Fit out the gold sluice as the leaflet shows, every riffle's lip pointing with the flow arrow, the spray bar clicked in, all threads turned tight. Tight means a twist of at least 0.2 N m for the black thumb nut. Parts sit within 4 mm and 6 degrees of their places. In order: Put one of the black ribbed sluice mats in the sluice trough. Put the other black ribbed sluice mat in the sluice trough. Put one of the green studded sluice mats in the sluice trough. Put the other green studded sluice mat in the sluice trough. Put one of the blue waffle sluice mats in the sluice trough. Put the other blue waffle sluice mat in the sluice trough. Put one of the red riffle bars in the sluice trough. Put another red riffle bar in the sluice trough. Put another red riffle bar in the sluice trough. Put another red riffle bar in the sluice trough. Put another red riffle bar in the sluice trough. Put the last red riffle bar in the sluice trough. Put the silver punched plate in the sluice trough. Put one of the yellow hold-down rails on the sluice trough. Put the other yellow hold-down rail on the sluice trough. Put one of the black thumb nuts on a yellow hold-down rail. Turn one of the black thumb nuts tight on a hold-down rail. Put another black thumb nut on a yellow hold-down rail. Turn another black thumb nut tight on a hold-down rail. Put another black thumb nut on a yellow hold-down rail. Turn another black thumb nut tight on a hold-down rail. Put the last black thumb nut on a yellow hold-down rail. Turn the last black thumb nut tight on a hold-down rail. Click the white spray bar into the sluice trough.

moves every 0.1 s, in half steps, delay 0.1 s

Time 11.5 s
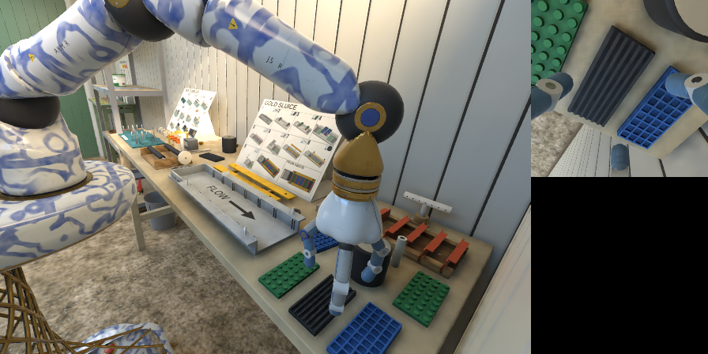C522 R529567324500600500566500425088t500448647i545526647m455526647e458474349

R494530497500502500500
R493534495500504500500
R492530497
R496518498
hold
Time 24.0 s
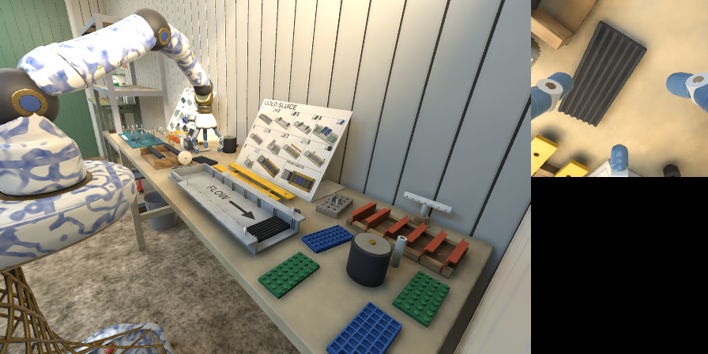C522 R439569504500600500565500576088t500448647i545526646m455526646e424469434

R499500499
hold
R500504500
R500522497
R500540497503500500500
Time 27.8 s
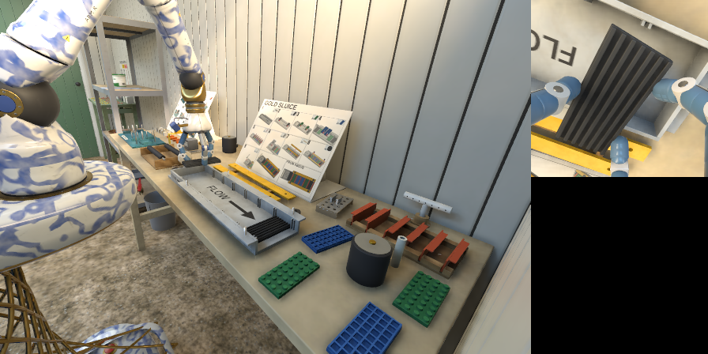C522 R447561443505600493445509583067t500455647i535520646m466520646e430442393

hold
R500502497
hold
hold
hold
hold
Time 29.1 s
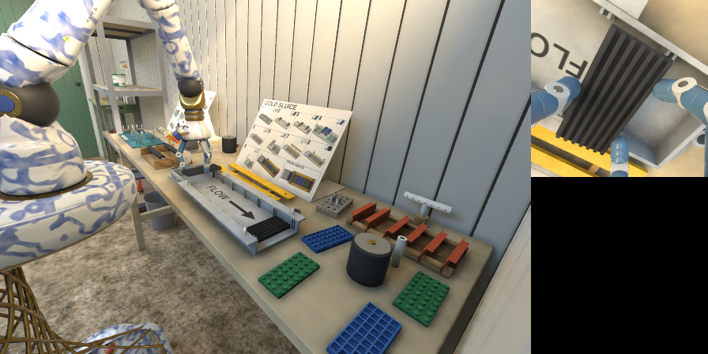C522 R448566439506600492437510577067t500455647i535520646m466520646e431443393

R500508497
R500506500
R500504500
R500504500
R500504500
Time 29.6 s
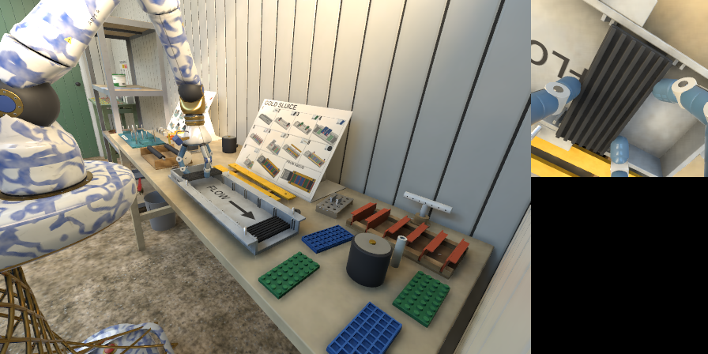C522 R448569438506599491438511578067t500455647i535520646m466520646e432444394

R499504501
R497504503
R497506503
R500510500501500501500
R503522497510500507500
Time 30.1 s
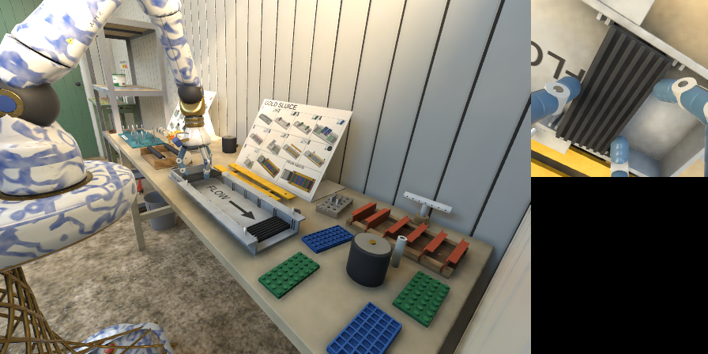C522 R448571439506599491438511578067t500455647i535520646m466520646e433445395

R505532493515500513500
R503526494511500509500
R501514499t500508498i497495499m502495499
Rt500503500i499498500m499498500
Rt500499500i501500500m498500500
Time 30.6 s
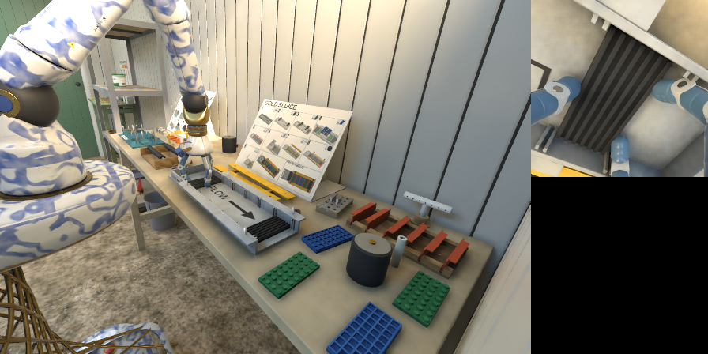C522 R448576438500600499437500578066t500454647i534520646m467520646e438448392

R501502499500500500500t500499500i503501500
Rt500498500m496501500
Rt500498500i504501500m495501500
R500502500t500497500i506501500m494501500
Rt500499500i507501500m493501500
Rt500501500i508502500m492501500
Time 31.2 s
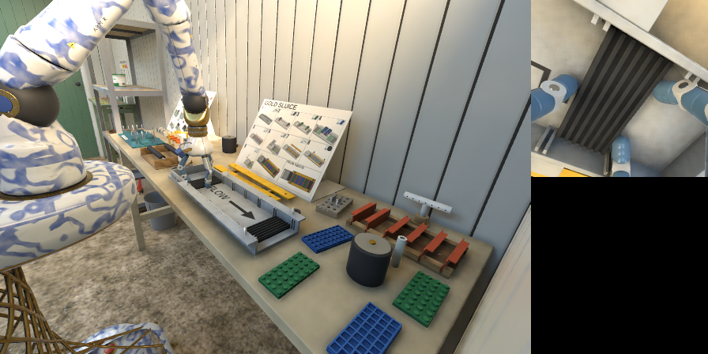C522 R448576438500600500437500578070t500450647i534521646m467521646e438448392

Rt500502500i509502501m491502501
Ri510502501m490502501
Rt500502500i511502501m489502501
Rt500501500m488502500
Ri512502501m487502500
Ri513502501m486502500
Ri514502501m485502500
Ri515502501m484502500
Ri516502500m483502500
Ri517502500m482502500
Ri518503500m481502500
Ri519503500
Ri520503500m480502500
Ri521503500m479502499
Ri522503500m478503499
Rm477503499
Ri523503499m477503499
Ri524503499m476503499
Ri525503499m475503499
Ri526503499
Ri527504499m474503498
Rm473503498
Ri528504498
Ri529504498m472502498
hold
Ri527503497m476500497
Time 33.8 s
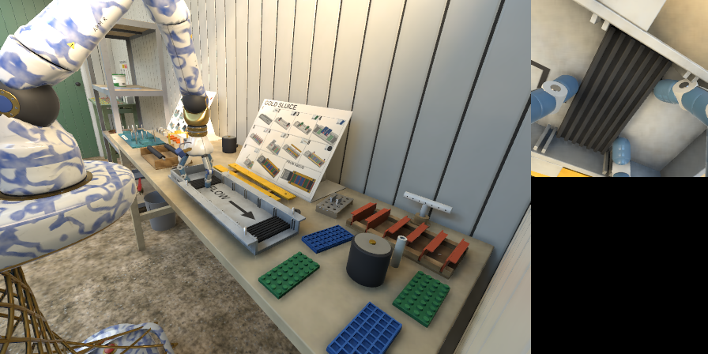C522 R448576439500600500437500578076t500452647i538522647m460525647e438448392

Rm478499497
Ri523501497
Ri523500498m479499497
Ri522500498m480498497
hold
Ri521499498m480498498
R503500497m481497498
R503480497i520498498
R503456494t500497500i524501497m477499497
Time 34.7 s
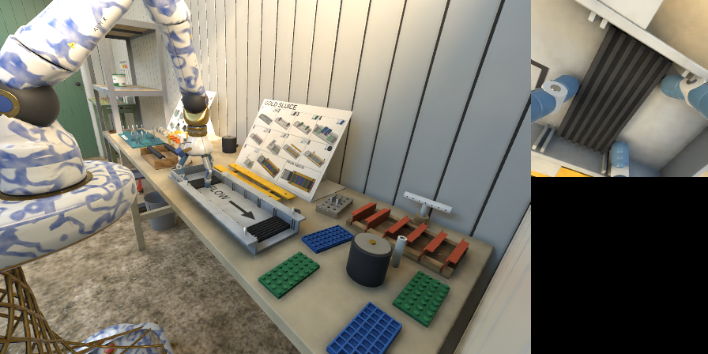C522 R448576439500600500437500578079t500452647i542524647m460524647e438448392

R506434489t500495500i524503496m474502497
R515426478t500496500
R531428454i501500500m498501500
R548438431i485500502m514500502
R560456412500498500500i482500503m517500503
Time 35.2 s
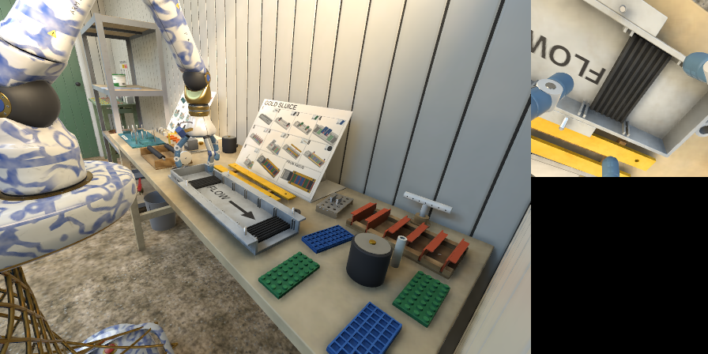C522 R453559432500600500437500578108t500448647i562526644m438526645e431440381

R566474403i486500502m513500502
R566486401
R566492401497498500500i497499500e502504446
R566496401e508510447
R566498401
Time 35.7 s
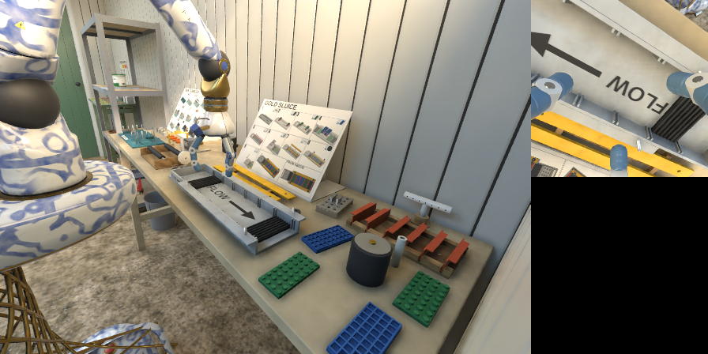C522 R470553406500600500436500577089t500448647i546526647m454526647e427437365

R565500402
R565500402499498499500
R563502400
R563506400
R563514403499498499500
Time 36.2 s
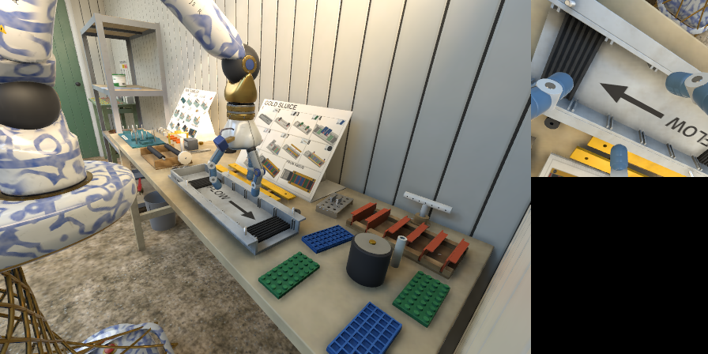C522 R488553379499600500435500576088t500448647i545526647m454526647e430442351

R563520403
R562528405
R559536407499500499500
R557548414e536560456
R549556427
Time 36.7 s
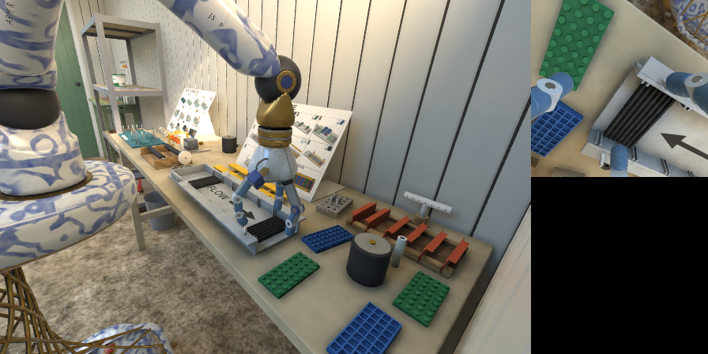C522 R505561354499600501434499575088t500448647i545526647m454526647e438453338

R535550446
R521536470499498499500
R510518488
hold
R501500501
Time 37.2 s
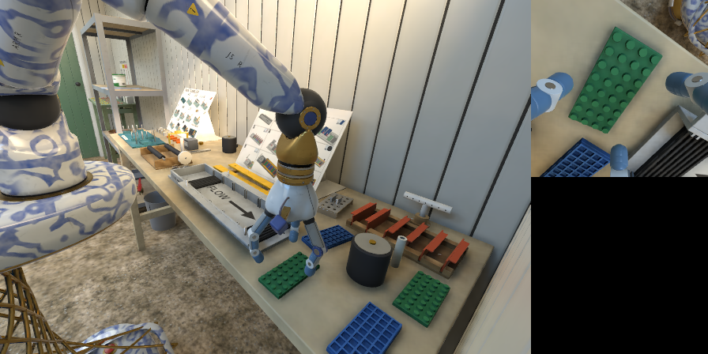C522 R511570343499600501433499575088t500448647i545526647m454526647e445465332

R500500503499500499500
hold
R500502500
R500520503
R501536507
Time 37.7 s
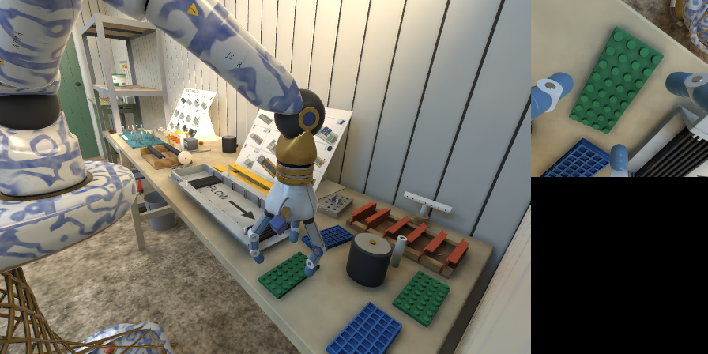C522 R512571343500600500433500575088t500448647i545526647m454526647e445464332

R503538506
R500532500
R500518500
hold
hold
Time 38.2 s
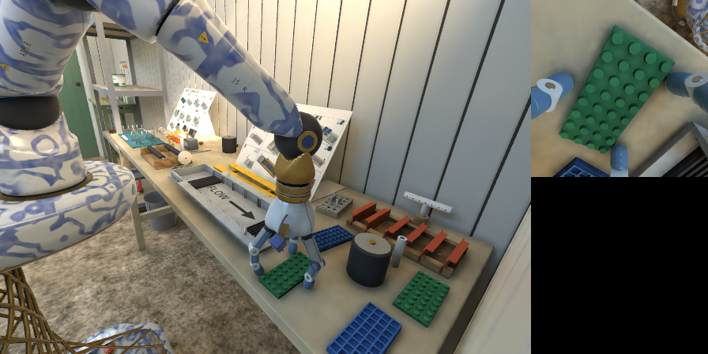C522 R512579344500600500433500575088t500448647i546526647m455526647e448469332

Rt500502500i497499500m502499500
Rt500508500i492496500m507496500
Rt500511500i489495500m510495500
Rt500501500i498499500m502499500
Rt500504499i494497499m506497499
Rt500507498i491494498m510494498
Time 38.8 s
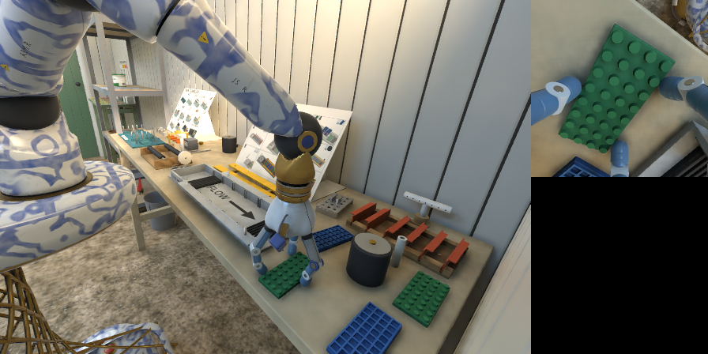C522 R512579344500600500433500575076t500454647i539523647m460523647e448469332

Rt500509498i489494498m511493498
Rt500510499i491494499m509494499
Rt500510499i493493499
Rm505494499
hold
R500498500
R499478501i496492499m504493499
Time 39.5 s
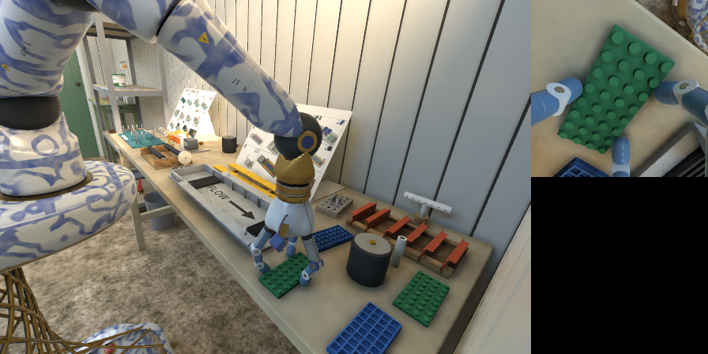C522 R512579344500600500433500575067t500456647i534522646m466521646e448469332

R497454506499502499500
R486432526497502497500
R474422551497502497500
R462428574494502497500
R454444589494502497500
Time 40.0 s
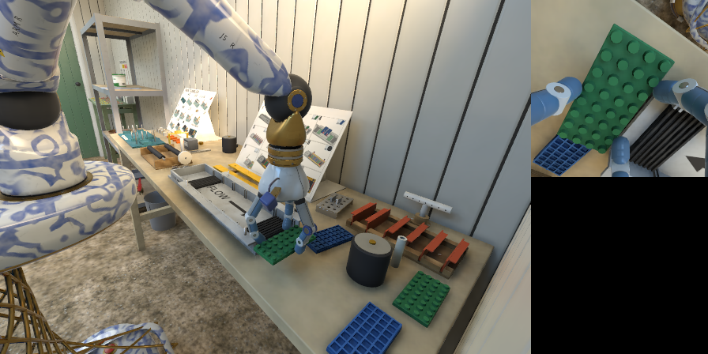C522 R508564351503600498435504576067t500456647i534521646m466521646e442458336

R450470599494502497500i496492499m503493499e475452553
R448496603494502497500e488466555
R449520601496502496500e501478559
R450534596496502496500e509490560
R460534575496502498500i497492499m502493499
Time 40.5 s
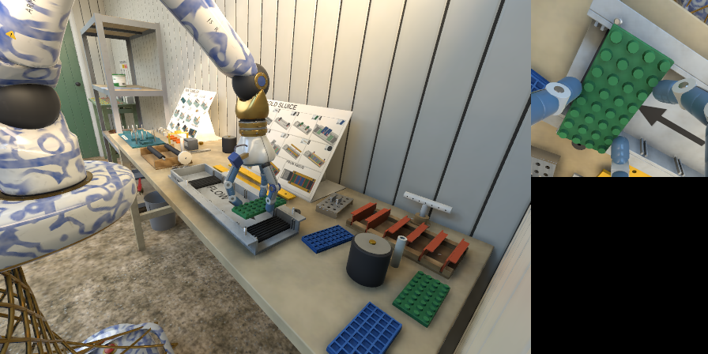C522 R494562378507599491437511577067t500455647i534521646m466521646e437446352

R473528553
R485516528500500500500
hold
hold
hold
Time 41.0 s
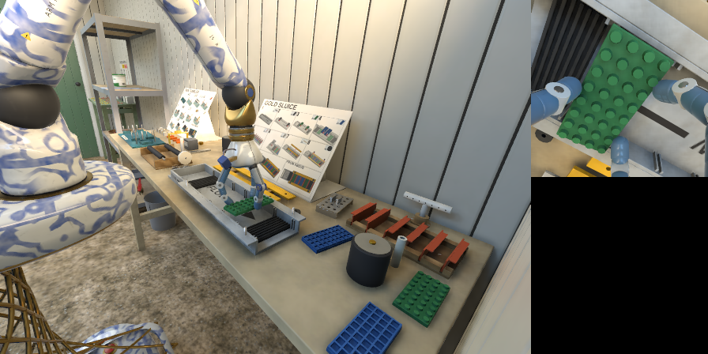C522 R489567387508599490437513577067t500455647i535520646m466520646e439446361

R501504501
R501506504
R501506504
R500504500
R499504499
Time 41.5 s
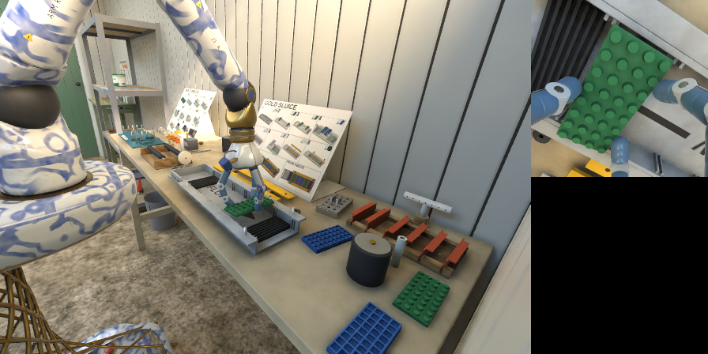C522 R489568388508599490437513577067t500455647i535520646m466520646e440447361

R500506500
hold
R500504500
R499504501
R497504503
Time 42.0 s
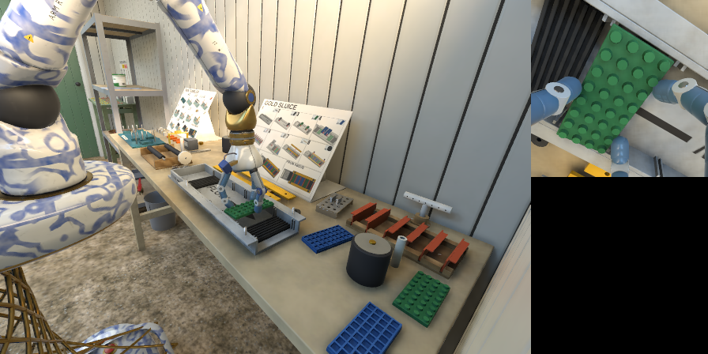C522 R489569388508599490437513577067t500455647i535520646m466520646e441448361

R497506503
R500510500501500501500
R503516497511500509500
R505520493519500515500
R503516494515500510500
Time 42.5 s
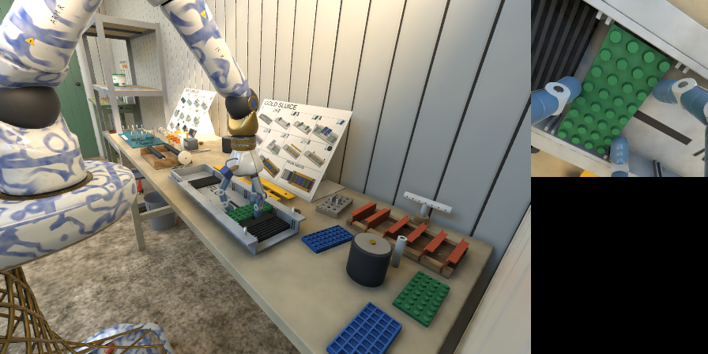C522 R489573388503600495437506577067t500455647i534520646m465520646e443450359

R501510499t500508499i497495499m501496500
Rt500503500i499498500m500498500
R500498500t500499500i501500500m499500500
Rt500499500i502500500m499500500
R500496500t500498500i502501500m498501500
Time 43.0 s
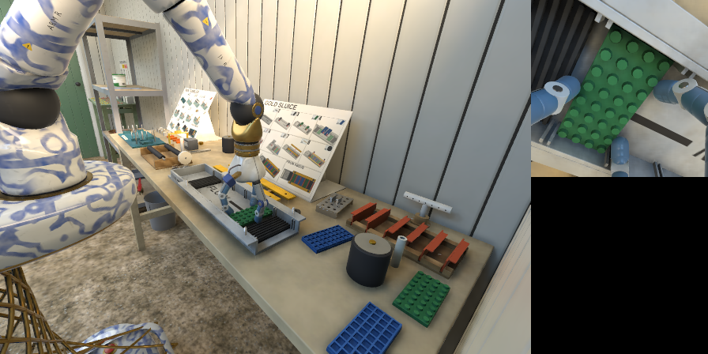C522 R489574388500600500437500577069t500454647i535521646m465521646e445453354

Rt500498500i503501500m497501500
Rt500497500i503501500m496501500
Rt500497500
Rt500496500m499501500
R499496499
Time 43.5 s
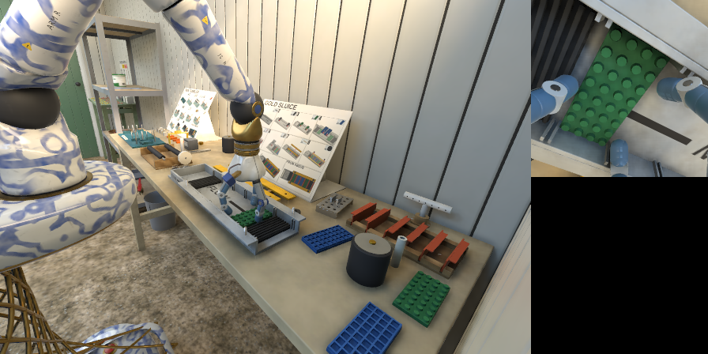C522 R489574388500600500437500577075t500452647i538522646m461522646e445453354

R499478499t500496500
R500458500500504500500t500497500i505502500m496502500
R501450499500520500500t500496500i508504500m492504500
R504454499500540500500t500498500
R510464493501562501500
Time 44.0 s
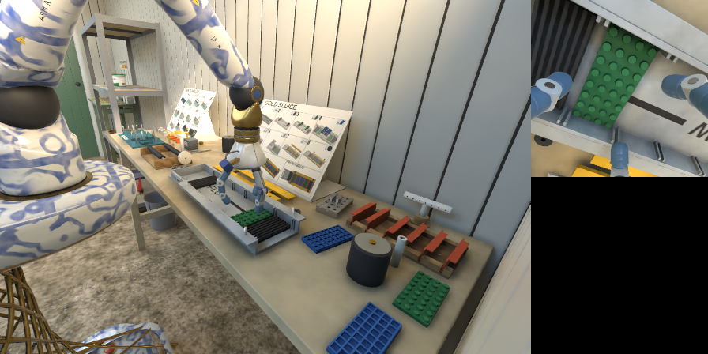C522 R489565387501600500445501584086t500446647i543525646m457525646e440449354

R517476489501580501500
R522488485500588500500
R523494487500592500500
R523496487500592500500
R523494484500590500500e505502512
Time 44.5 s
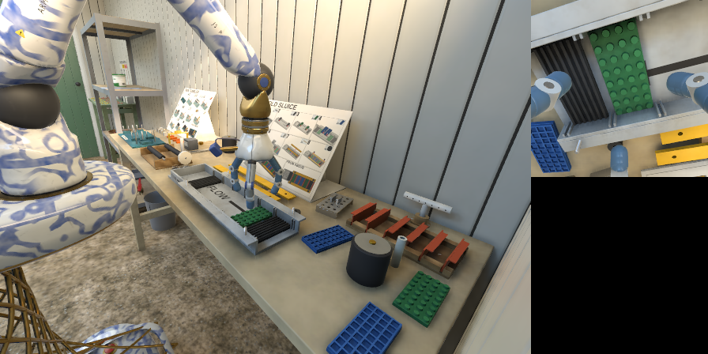C522 R494561384500600500520500598090t500446647i546526646m454526646e438445359

R522492485501590499500
R520490487501590499500
R519488488500590500500
R519486488500590500500
R520486487500590500500
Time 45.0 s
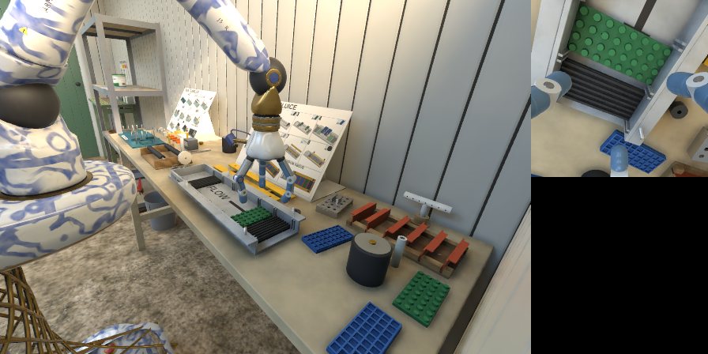C522 R500558381500600500587500549090t500446647i546526646m454526646e439446364

R519486488500590500500
R519486488501590499500
R520486487500590497500
R520486484499590499500
R523484484500588500500e507506510
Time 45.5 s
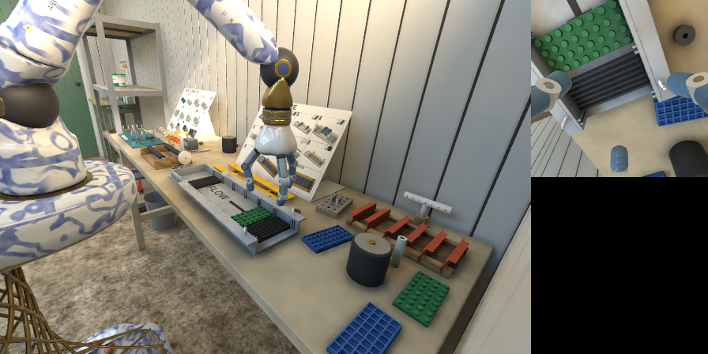C522 R506554377500600500594500465090t500446647i546526646m454526646e439446369

R520484487500574500500
R516488488500554500500
R509494495499528499500
hold
hold
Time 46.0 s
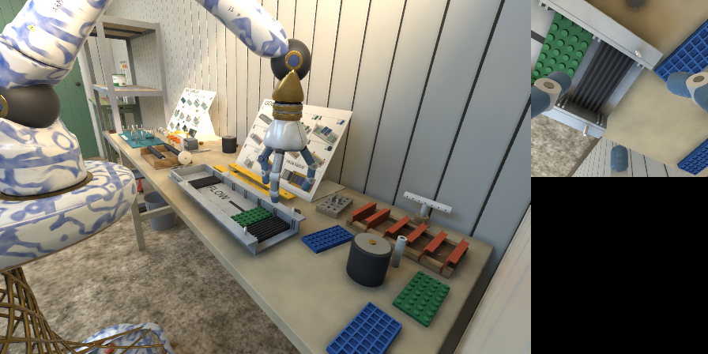C522 R510552374500600500565500424090t500446647i546526646m454526646e441447372

hold
B500499500
B502494500
B504485499
B505474499
B507465499
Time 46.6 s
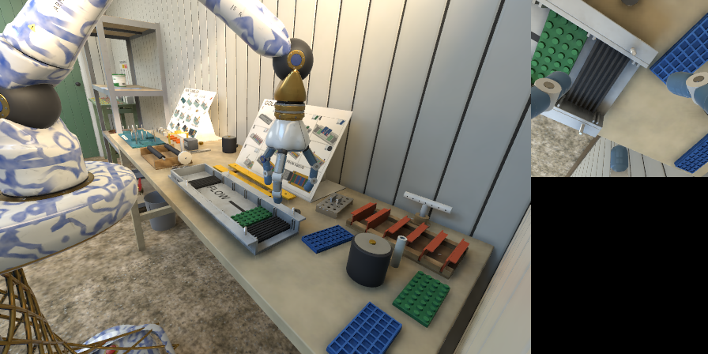C522 R512551373500600499565499424090t500446647i546526646m454526646e443447370

B509457499
R503500500 B511450498
B512445498
B512442498
B512443498
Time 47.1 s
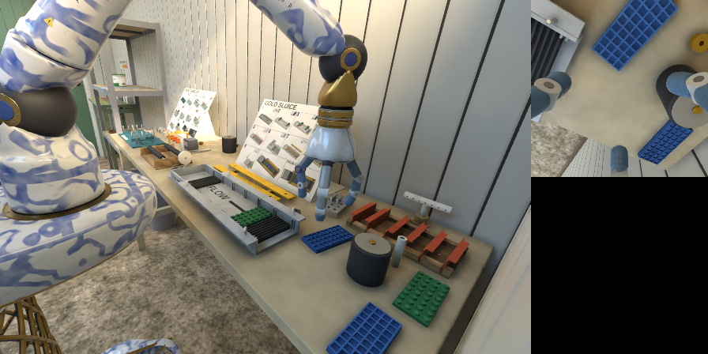C522 R532551356500600499565499424090t500446647i546526646m454526646e463447354

B512445498
B511449498
B509454498
B508462499
B506472499
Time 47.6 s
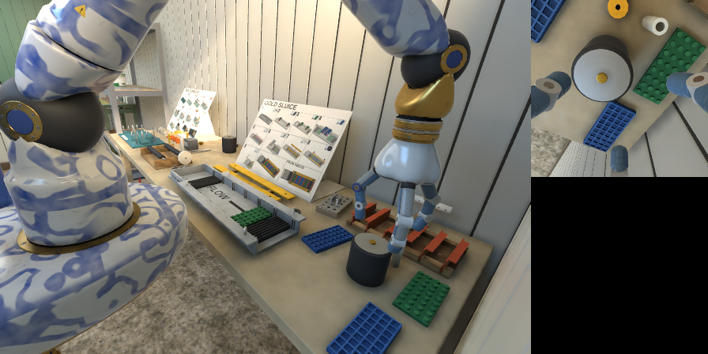C522 R555552337500600500564500424090t500446647i546526646m454526646e485447336

B504483499
hold
hold
hold
hold
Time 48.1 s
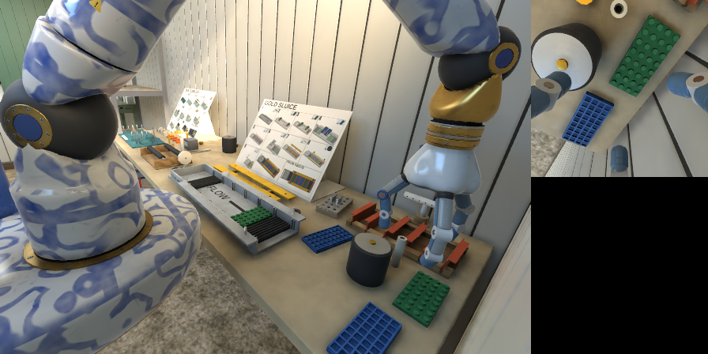C522 R561551331500600499564500423090t500446647i546526646m454526646e492447330

hold
hold
R518514499t500497499i503502500m497502500
R540530499t500496499i504503500m496503500
R550540498t500496500
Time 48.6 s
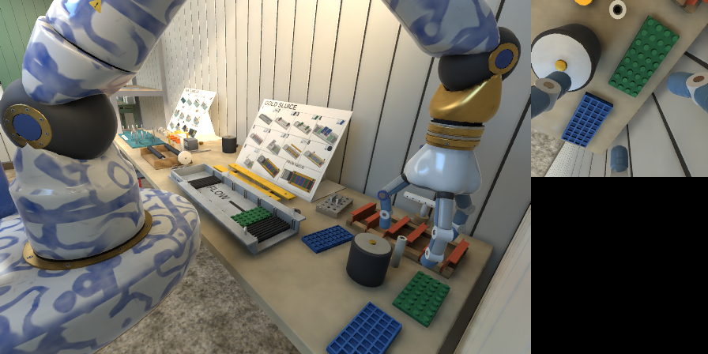C522 R563552331500600499564500423092t500446647i546527646m453527646e494448330

R544542497m498501500
R526544498
R510544499i501500500
R500528500
hold
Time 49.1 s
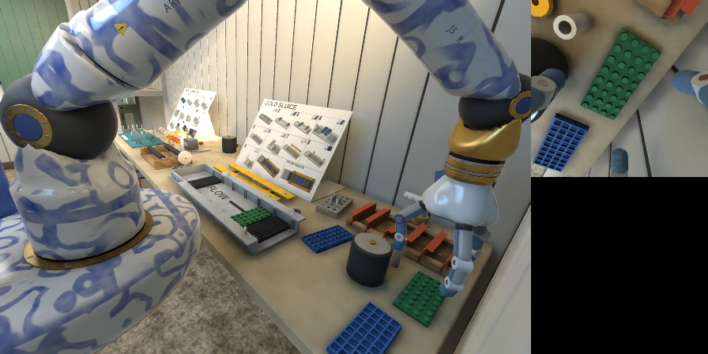C522 R572564331499600500564500423100t500441647i550529646m450529646e503459330

hold
hold
R504518499
R506538497501502501500
R506544495
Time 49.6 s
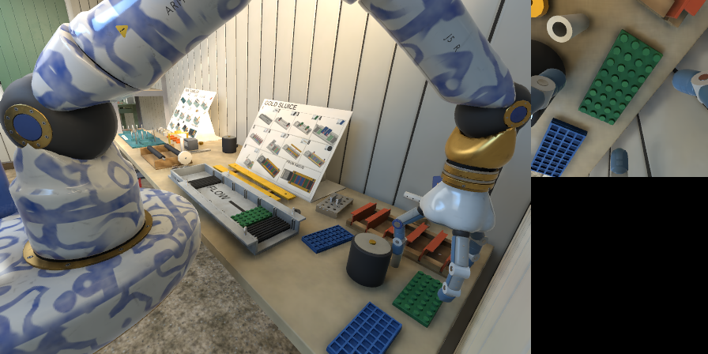C522 R572567331500600500564500423100t500441647i550529646m450529646e504460330

R506538495
R503522497
hold
hold
hold
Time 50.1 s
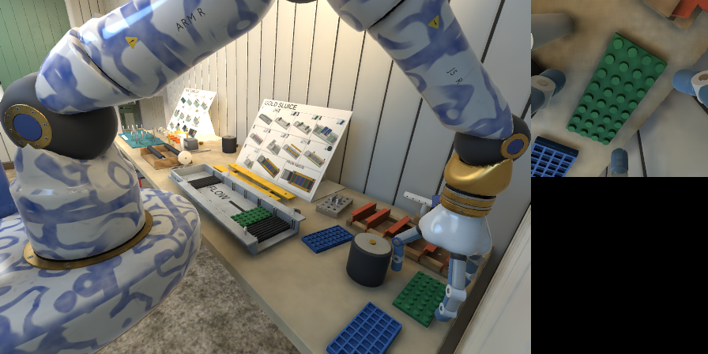C522 R573575330499600500564501423100t500441647i550529646m450529646e508465330

hold
R500504500501500501500
R501510499
R501520499
R500526500
R500518500
